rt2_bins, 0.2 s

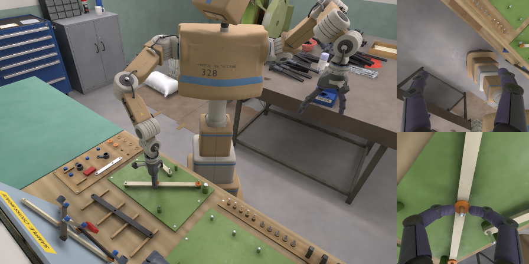R 422 -306 26, 0 2 -100, -100 -9 0, 22, tips 0 -21 130, 0 17 131. L 446 309 434, 0 0 -100, 0 -100 0, 126, tips 0 75 146, 0 -74 147. Base. Camera 1171 -162 900, -79 4 -61, 3 100 3

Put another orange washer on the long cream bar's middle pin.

0 128 128 127 128 128 128 241 128 128 128 128 130 129 128 128 128 128 128 128 0 128 128 128 128 128 128 128 128 128
